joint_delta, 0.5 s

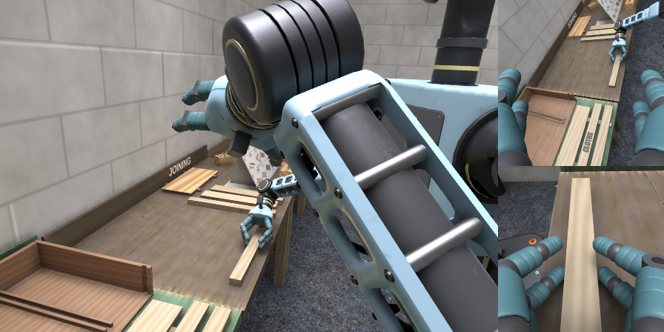R joints -7 40 16 49 101 -95 -34, 320 -421 816, 27 84 -47, 95 -31 0, 28, tips 19 -25 130, 19 19 128, -19 25 131, -19 -25 131. L joints 38 54 -9 127 -66 72 -133, 392 102 1291, 16 -90 -40, -95 -2 -32, 112, tips 19 66 131, 19 -66 131, -19 -66 131, -19 66 131. Torso joints 795. Base. Camera 390 516 1376, -4 -95 -31, -100 3 4

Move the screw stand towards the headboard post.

R485503509525506500514526t500491501i500517503m500509500r500491500 B500500500
